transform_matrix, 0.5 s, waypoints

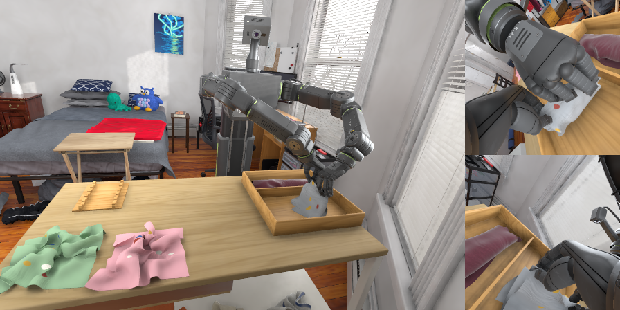R 538 120 100, 0 0 -100, 0 100 0, 0, tips 15 38 102, 19 50 107, 6 46 106, -11 39 102, -24 40 91. L 628 121 102, 14 0 -99, 0 100 0, 0, tips 17 -36 103, 18 -49 106, 7 -46 106, -10 -40 102, -23 -41 92. Base. Camera 1227 -407 499, -89 26 -37, 25 96 8
right matrix: -1.000 -0.004 -0.003 0.538 -0.004 1.000 0.001 0.120 0.003 0.001 -1.000 0.100; gripper: 0.000; thumb: 0.015 0.038 0.102; index: 0.019 0.050 0.107; middle: 0.006 0.046 0.106; ring: -0.011 0.039 0.102; little: -0.024 0.040 0.091
left matrix: -0.990 -0.001 0.142 0.628 -0.001 1.000 0.001 0.121 -0.142 0.001 -0.990 0.102; gripper: 0.000; thumb: 0.017 -0.036 0.103; index: 0.018 -0.049 0.106; middle: 0.007 -0.046 0.106; ring: -0.010 -0.040 0.102; little: -0.023 -0.041 0.092
base: 0.000 0.000 0.000

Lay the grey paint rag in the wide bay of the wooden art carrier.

right matrix: -1.000 -0.004 -0.003 0.538 -0.004 1.000 -0.002 0.124 0.003 -0.002 -1.000 0.099; thumb: 0.019 0.069 0.081; index: 0.016 0.023 0.093; middle: 0.004 0.033 0.098
left matrix: -0.990 -0.001 0.141 0.627 -0.001 1.000 0.001 0.126 -0.141 0.001 -0.990 0.101; thumb: 0.019 -0.071 0.080; index: 0.016 -0.023 0.093; middle: 0.004 -0.034 0.099
